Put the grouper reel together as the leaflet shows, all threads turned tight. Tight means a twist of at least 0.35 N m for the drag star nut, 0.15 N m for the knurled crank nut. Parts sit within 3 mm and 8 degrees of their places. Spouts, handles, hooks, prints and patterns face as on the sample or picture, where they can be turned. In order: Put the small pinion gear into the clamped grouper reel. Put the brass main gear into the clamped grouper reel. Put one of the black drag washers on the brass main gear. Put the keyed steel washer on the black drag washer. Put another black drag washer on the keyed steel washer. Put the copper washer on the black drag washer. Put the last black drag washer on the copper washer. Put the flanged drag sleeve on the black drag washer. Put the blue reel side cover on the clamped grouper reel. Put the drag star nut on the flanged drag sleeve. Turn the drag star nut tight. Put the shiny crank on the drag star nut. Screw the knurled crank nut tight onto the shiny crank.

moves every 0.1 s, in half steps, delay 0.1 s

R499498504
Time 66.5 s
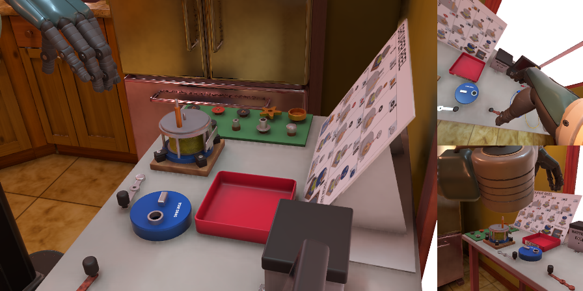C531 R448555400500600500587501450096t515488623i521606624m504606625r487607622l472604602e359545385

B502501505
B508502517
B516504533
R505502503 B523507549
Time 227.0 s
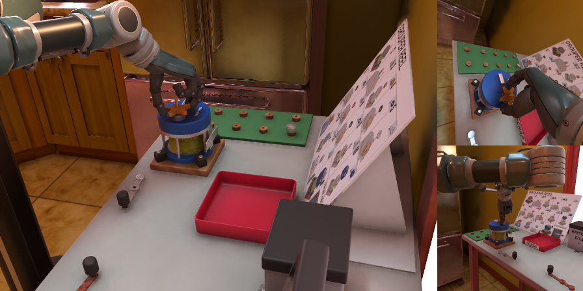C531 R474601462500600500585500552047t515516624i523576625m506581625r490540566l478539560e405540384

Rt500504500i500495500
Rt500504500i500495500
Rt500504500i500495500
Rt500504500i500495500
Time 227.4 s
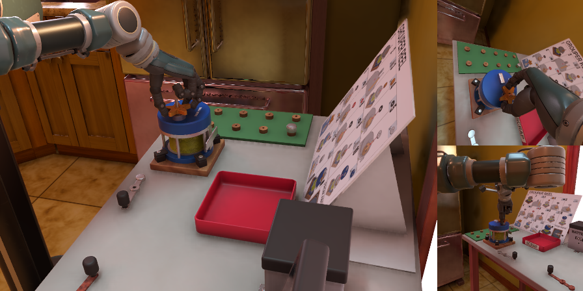C531 R473601462500600500585500552040t515521624i523570625m506581625r490540566l478539560e404540384

Rt500504500i500495500
R499500504500506500500t500504500i500495500
R500500502500528500500t500504500i500495500
R500500502500550500500t500501500i500499500
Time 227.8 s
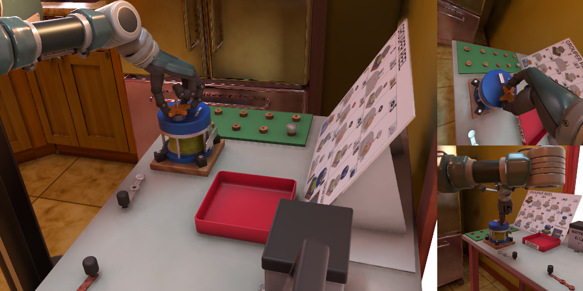C531 R474602462500600500587500549033t515524625i524564626m506581625r490540566l478539560e405540384

R500498502500562500500t501506499i500498499m500496500r500500499l501500499
R500498502498564500500t502511497i499495498m500494499r500500497l501500497
R500500500498566500500t503513497i499494498m500494499
R500500500500566500500i499493498m500494499r500500497e551494529
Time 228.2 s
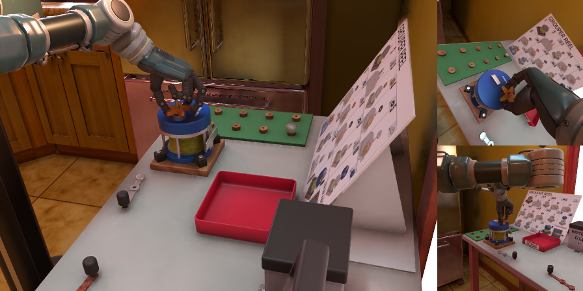C531 R474602462500600499600500507030t514526624i524564625m506580625r490540564l479539558e413541388

R500498500500564500500r500500497l500500498
R498498500500564500500l501500498
R498498500500566500500i498494498r500500497l501501498
R498498500500566500500t501513497i498493498m500494499r500500497l500501498
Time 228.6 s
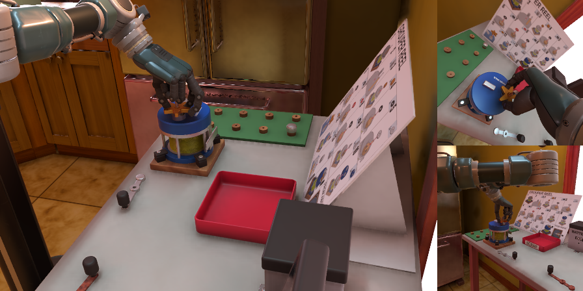C531 R474602461500600500592500460030t516526624i524564625m506579625r490540561l479540555e425540395

R498498500500566500500l500500498
R496500499500564500500r500501497l500500498e545488540
R496500499498564500500e543464546
R495500497498564502500t501514496i499492498m500493499l500501498e538444551
